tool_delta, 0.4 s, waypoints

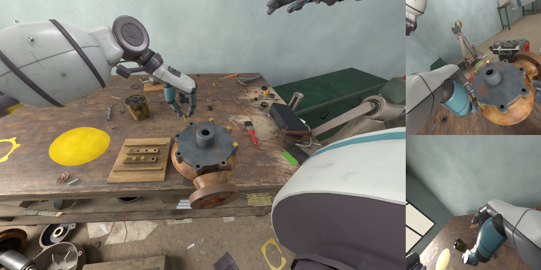R 280 50 661, -88 38 -30, -32 2 95, 84, tips 21 6 153, 30 110 155, 6 110 155. L -66 315 396, 3 100 -1, -100 3 -3, 3, tips 21 -41 153, 24 -73 155, 9 -56 79. Base. Head -38 48. Camera 557, 0 74 67, 100 0 0

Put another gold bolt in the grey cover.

R501500500500500500499t500500500i500500500m500501500 L492480515501499500497t502487496i502513495m500501501 B500500500
